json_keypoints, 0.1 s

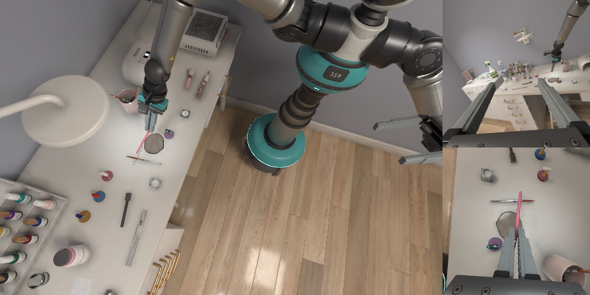R 375 -535 109, 39 -19 -90, -6 -98 18, 5. L 348 82 395, 42 -90 -7, -87 -39 -29, 80. Camera 625 -229 785, -36 -6 -93, -30 95 5
{"right": {"points": [328.2, -512.7, 217.1, 375.9, -522.6, 106.7, 374.4, -547.3, 111.1]}, "left": {"points": [297.1, 190.3, 403.5, 304.3, 62.6, 380.6, 391.7, 101.4, 409.7]}}

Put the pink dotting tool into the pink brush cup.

{"right": {"points": [328.6, -521.8, 232.8, 364.9, -533.9, 118.4, 366.5, -557.7, 124.1]}, "left": {"points": [297.2, 190.2, 403.5, 304.4, 62.4, 380.6, 391.9, 101.2, 409.6]}}
